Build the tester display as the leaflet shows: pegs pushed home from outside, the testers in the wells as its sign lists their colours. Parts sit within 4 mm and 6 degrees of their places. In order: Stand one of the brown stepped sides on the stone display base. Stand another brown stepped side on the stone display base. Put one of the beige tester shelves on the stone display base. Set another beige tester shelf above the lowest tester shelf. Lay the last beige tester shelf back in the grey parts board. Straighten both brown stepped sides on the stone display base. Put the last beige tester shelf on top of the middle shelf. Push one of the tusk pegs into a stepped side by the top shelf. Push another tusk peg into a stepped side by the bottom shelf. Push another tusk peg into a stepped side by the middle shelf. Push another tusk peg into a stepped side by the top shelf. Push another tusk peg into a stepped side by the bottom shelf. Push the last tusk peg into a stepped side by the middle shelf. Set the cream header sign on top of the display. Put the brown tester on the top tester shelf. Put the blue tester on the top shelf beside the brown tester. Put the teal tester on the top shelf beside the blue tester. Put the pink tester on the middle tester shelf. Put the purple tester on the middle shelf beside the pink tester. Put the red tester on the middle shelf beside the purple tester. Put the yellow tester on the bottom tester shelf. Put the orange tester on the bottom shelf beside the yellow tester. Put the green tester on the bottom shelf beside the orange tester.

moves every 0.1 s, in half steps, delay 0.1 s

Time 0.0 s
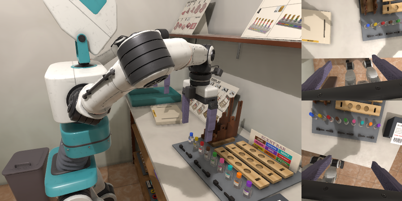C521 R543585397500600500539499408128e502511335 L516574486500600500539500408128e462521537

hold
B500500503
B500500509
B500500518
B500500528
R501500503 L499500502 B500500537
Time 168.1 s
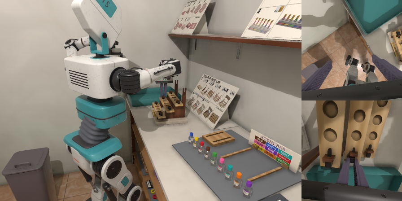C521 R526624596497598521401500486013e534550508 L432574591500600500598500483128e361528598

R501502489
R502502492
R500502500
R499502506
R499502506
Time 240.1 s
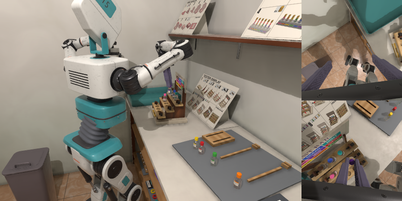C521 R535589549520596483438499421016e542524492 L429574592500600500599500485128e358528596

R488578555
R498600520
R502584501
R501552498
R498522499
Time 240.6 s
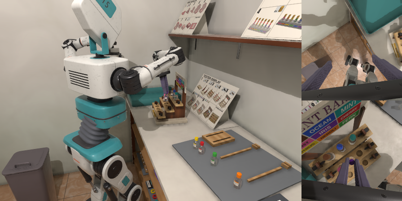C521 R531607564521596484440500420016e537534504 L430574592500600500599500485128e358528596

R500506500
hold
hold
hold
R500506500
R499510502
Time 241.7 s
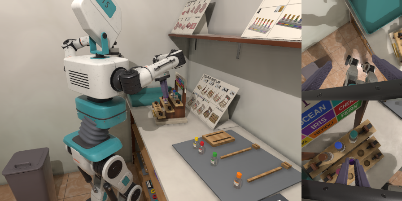C521 R531613565521597484440500420016e538537504 L430574592500600500599500485128e357528596

R500500500
hold
hold
hold
hold
hold
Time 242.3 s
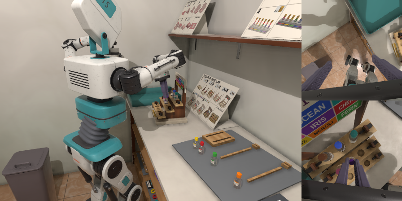C521 R531613565521597484440500420016e538537504 L429574592500600500599500485128e357528596

R500500500500500500514
hold
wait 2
R500498500
R500480500
R498458495
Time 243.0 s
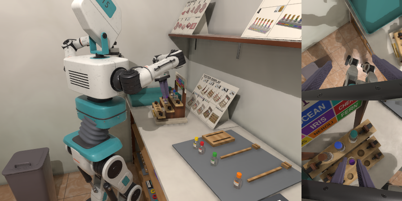C521 R530613565521597484440500420030e538537504 L430574592500600500599500485128e357528596

R494456460
R487466423
R485476398
R486482392
R494492390
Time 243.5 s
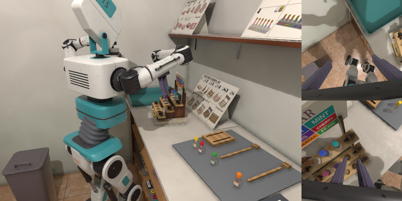C521 R528603547521597485441501420030e544530492 L430574592500600500599500485128e357528596

R504500388497502501510
R519508390e532500404
R531516394
R538524397
R546528400
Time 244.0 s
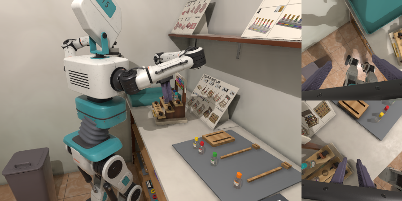C521 R532605518521597485440501420033e554530466 L429574592500600500599500485128e357528596

R549528401498502499500
R548528403
R546528402
R546528402
R548528403
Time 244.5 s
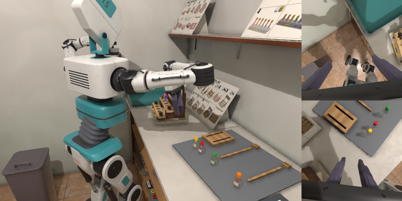C521 R545613491521597485440500420040e555542433 L430574592500600500599500485128e357528596

R548528403
R548528403
R546526402498502499500e426560403
R549526401
R549526406
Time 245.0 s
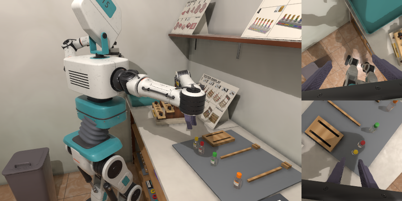C521 R558620464520597485439500421040e539558402 L429574592500600500599500485128e357528596

R541522420
R531518439e453522470
R518510467e473516483
hold
hold
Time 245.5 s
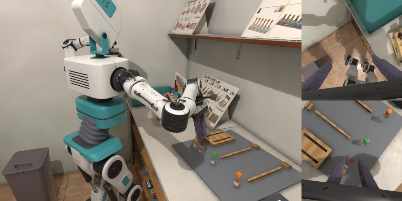C521 R566625448520597485439500421040e524567390 L430574592500600500599500485128e357528596

R500498500
R500502500500500500494
R500516500
R499530502
R499536502
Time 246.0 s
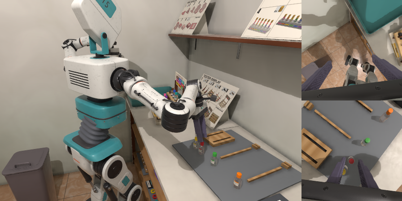C521 R566627448521597484439500421040e523567390 L429574592500600500599500485128e357528596

R500536500
R500522500
R500508500
R500502500
hold
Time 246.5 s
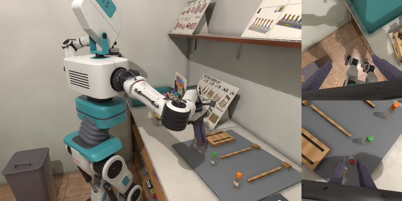C521 R566634448521597484439500421034e524566390 L429574592500600500599500485128e357528596

R500500500
R500500500500500500466
hold
hold
hold
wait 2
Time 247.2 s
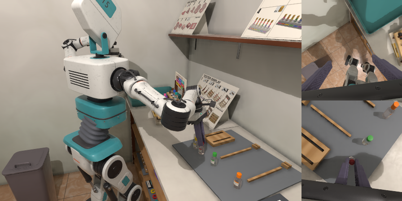C521 R566634448521597484439500421017e524566390 L430574592500600500599500485128e357528596

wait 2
R500498500
R500482500
R500462500e502508505
R499436502
R499412502e511490506
R497398505e522464510
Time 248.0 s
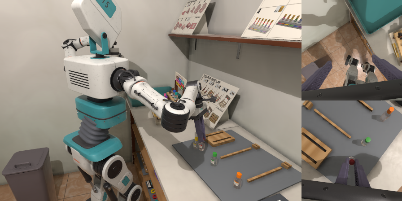C521 R566626448521597485439501421017e523567390 L430574592500600500599500485128e357528596

R495396513e533456518
R487412541e552454535
R480434571
R472462594
R467482603
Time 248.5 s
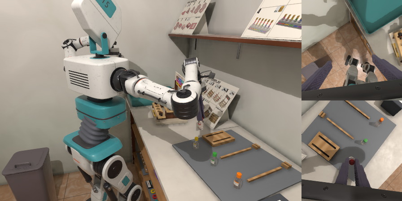C521 R564602454521597485439501421017e534557397 L429574592500600500599500485128e358528596

R466492604
R466494604
R466496604502498501500e550468605
R466496604
R466492604e530464608
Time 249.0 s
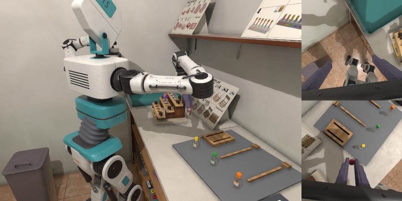C521 R554598485521596484439499421017e553548424 L430574592500600500599500485128e358528596

R465494606e518452610
R466494604e503438607
R466494604e494442604
R467492603e487460604
R469492604502498501500e482476604
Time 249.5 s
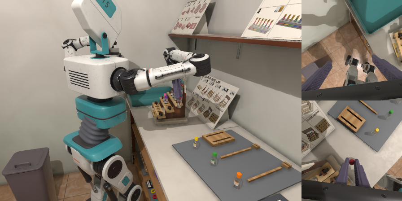C521 R545596514521596483439499421017e556534455 L429574592500600500599500485128e358528596

R468494605e476484603
R466494604
R466498604503498499500
R469506599
R481542569
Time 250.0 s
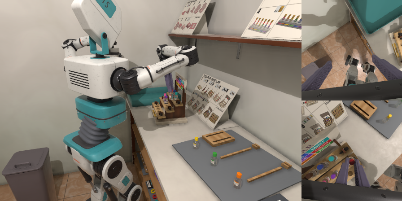C521 R535594543521596483440499420017e548530484 L429574592500600500599500485128e358528596

R491576534
R499574511
R502550501
R501524498
hold
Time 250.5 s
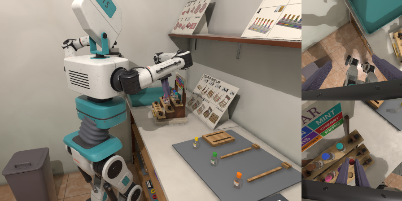C521 R532608553521596484440500420017e545537494 L430574592500600500599500485128e358528596

hold
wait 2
R500502500
R502506501
R500510500
R499512502
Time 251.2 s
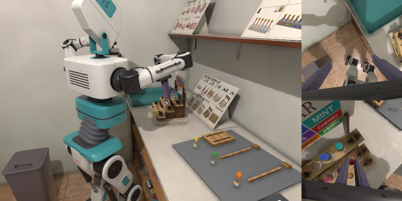C521 R532611553521597485440500420017e546538494 L429574592500600500599500485128e357528596

R499512502
R500512500
R500512500
R500510500
R500510500
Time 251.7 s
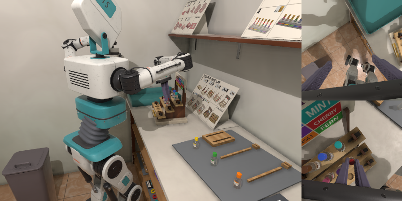C521 R532614553521597484440500420017e546540494 L429574592500600500599500485128e357528596

R500512500
R500500500
hold
hold
hold
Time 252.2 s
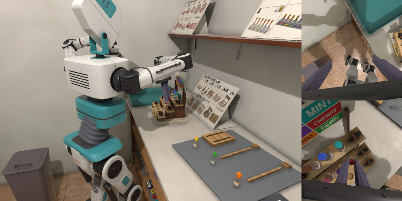C521 R532614553521597484440500420016e546540494 L430574592500600500599500485128e357528596

hold
hold
R500500500500500500515
R500500500500500500513
hold
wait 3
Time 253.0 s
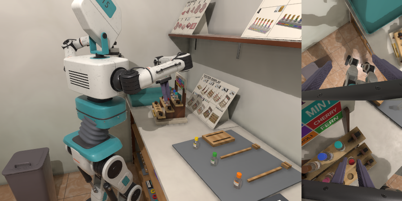C521 R532614553521597485440500420029e546540494 L430574592500600500599500485128e357528596

R500490500
R501470498
R498458483501498503500
R491462450503492504500
R487470420503488504500
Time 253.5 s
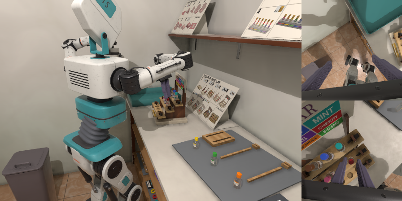C521 R532608551520597485441500419029e546537492 L429574592500600500599500485128e357528596

R485480406502488505500
R488488400502486508500
R495496400502486508500
R507502399502486508510
R520512401501486507500
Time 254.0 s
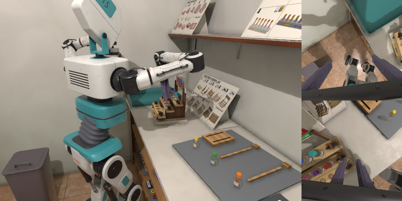C521 R529603527517598491451501413029e555536468 L429574592500600500599500485128e357528596

R529522404501486507500e504526379
R540528410501486507500
R544532415501486507500
R546534416501486507500
R546532416502486505500
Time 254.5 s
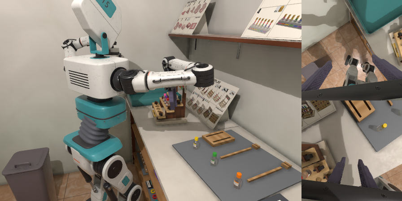C521 R538609501511599496464501407039e556545433 L430574592500600500599500485128e357528596

R548532417502488505500
R549532415499488506500
R549532415499486506500
R546532416500486504500
R548532417500486504500e439526440
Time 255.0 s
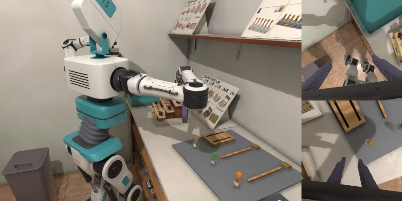C521 R551618478505600499476500403039e541555404 L430574592500600500599500485128e357528596

R544530424502488505500e446524452
R533524439500490504500e461512467
R521516457498492504500e479504484
Re492502493
R502500496
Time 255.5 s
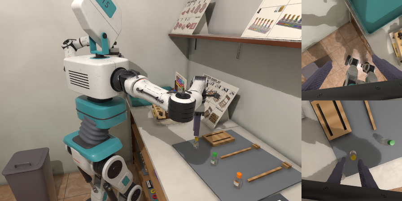C521 R561625460500600500487500401039e528560392 L429574592500600500599500485128e357528596

hold
hold
R502518501500500500494
R502534501
R500538500
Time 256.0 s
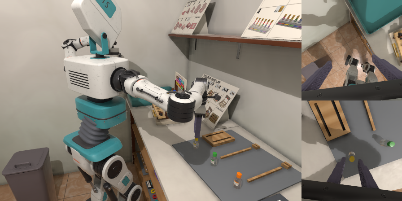C521 R561628459500600500487500401039e528560392 L429574592500600500599500485128e358528596

R500534500
R500522500
hold
R500502500
R500500500501500498466
